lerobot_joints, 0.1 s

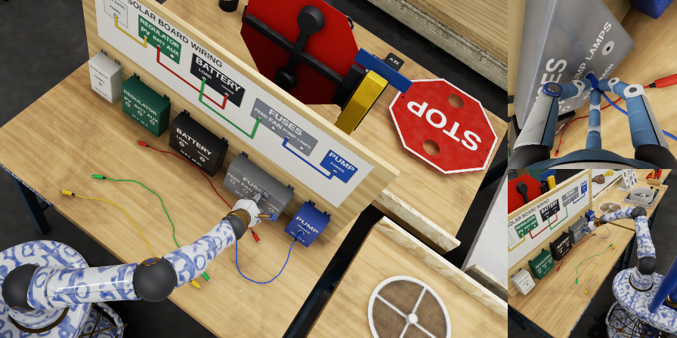R joints 61 58 43 85 -12 10 142, 686 -295 89, 74 2 -67, -67 -4 -74, 12, tips 0 -10 144, 11 13 145, -10 12 146. Torso joints 552. Base. Camera -23 -411 1523, 49 12 -86, 55 -81 21
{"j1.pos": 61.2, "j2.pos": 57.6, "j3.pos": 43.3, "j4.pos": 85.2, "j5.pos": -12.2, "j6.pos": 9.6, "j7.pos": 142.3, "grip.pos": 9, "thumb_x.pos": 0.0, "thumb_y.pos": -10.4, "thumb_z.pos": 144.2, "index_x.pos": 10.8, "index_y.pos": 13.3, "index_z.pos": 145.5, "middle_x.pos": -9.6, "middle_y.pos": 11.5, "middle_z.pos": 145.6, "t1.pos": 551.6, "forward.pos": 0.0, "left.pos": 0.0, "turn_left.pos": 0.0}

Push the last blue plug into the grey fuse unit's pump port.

{"j1.pos": 62.7, "j2.pos": 58.1, "j3.pos": 44.3, "j4.pos": 86.8, "j5.pos": -12.2, "j6.pos": 7.8, "j7.pos": 141.1, "grip.pos": 0, "thumb_x.pos": 0.0, "thumb_y.pos": -10.2, "thumb_z.pos": 144.2, "index_x.pos": 6.2, "index_y.pos": 3.4, "index_z.pos": 142.4, "middle_x.pos": -5.0, "middle_y.pos": 3.1, "middle_z.pos": 143.0, "t1.pos": 551.5, "forward.pos": 0.4, "left.pos": 0.0, "turn_left.pos": 0.1}
